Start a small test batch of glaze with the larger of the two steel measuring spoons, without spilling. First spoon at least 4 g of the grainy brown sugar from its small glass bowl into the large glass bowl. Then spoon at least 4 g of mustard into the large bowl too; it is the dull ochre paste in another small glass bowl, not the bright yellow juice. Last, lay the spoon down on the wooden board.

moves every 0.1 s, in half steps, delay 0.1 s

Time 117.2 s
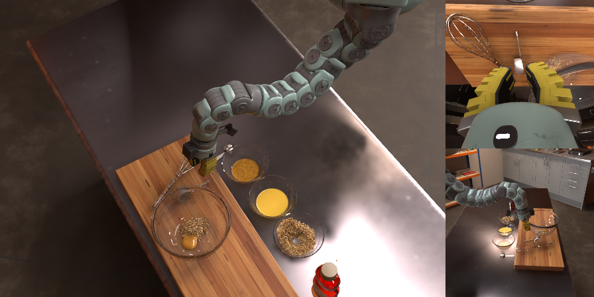C557 R464870482483598487563500422020e510829502

done
